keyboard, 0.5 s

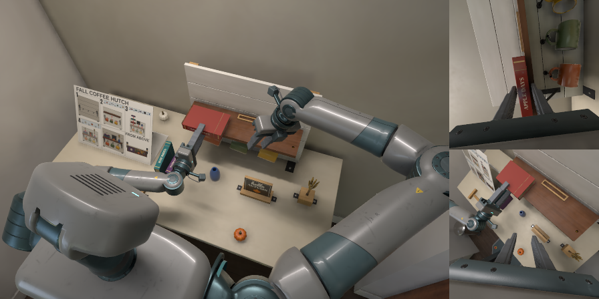R 92 789 550, -32 93 17, 93 27 26, 40. L -111 930 724, 36 -1 93, 1 100 0, 40. Base. Camera 1200, -2 83 56, 100 2 0

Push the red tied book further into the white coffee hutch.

L> a10 r15 s28
